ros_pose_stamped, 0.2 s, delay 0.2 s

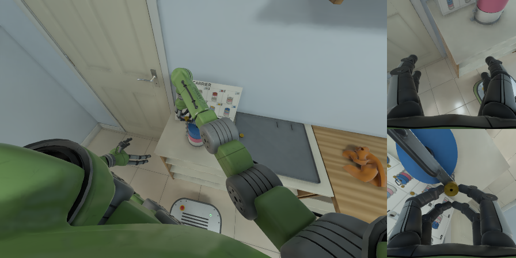R 573 169 191, 0 0 -100, -65 76 0, 23, tips 18 -19 146, 18 19 146, -18 8 143, -18 -7 143. L 330 376 134, 69 -24 -68, -44 -89 -13, 126, tips 18 74 147, 18 -74 147, -18 -74 147, -18 74 147. Base. Camera 103 17 778, 55 12 -83, 21 -98 0
right_pose: {position: {x: 0.5730, y: 0.1695, z: 0.1910}, orientation: {x: 0.349, y: -0.937, z: 0.000, w: 0.000}}
right_gripper: {position: 0.0226}
right_thumb: {thumb_x: 0.0179, thumb_y: -0.0191, thumb_z: 0.1464}
right_index: {index_x: 0.0184, index_y: 0.0194, index_z: 0.1462}
right_middle: {middle_x: -0.0184, middle_y: 0.0076, middle_z: 0.1428}
right_ring: {ring_x: -0.0184, ring_y: -0.0067, ring_z: 0.1428}
left_pose: {position: {x: 0.3296, y: 0.3756, z: 0.1337}, orientation: {x: 0.887, y: -0.233, z: 0.397, w: 0.034}}
left_gripper: {position: 0.1261}
left_thumb: {thumb_x: 0.0184, thumb_y: 0.0740, thumb_z: 0.1466}
left_index: {index_x: 0.0184, index_y: -0.0741, index_z: 0.1465}
left_middle: {middle_x: -0.0184, middle_y: -0.0741, middle_z: 0.1465}
left_ring: {ring_x: -0.0184, ring_y: 0.0741, ring_z: 0.1465}
base: {forward: 0.0000, left: 0.0000, turn_left: 0.000}

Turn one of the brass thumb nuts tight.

right_pose: {position: {x: 0.5760, y: 0.1652, z: 0.1904}, orientation: {x: 0.213, y: -0.977, z: 0.001, w: 0.002}}
right_gripper: {position: 0.0245}
right_thumb: {thumb_x: 0.0179, thumb_y: -0.0202, thumb_z: 0.1463}
right_index: {index_x: 0.0184, index_y: 0.0208, index_z: 0.1462}
right_middle: {middle_x: -0.0184, middle_y: 0.0084, middle_z: 0.1436}
right_ring: {ring_x: -0.0184, ring_y: -0.0070, ring_z: 0.1420}
left_pose: {position: {x: 0.3294, y: 0.3756, z: 0.1332}, orientation: {x: 0.887, y: -0.233, z: 0.397, w: 0.033}}
base: {forward: 0.0000, left: -0.0002, turn_left: 0.000}
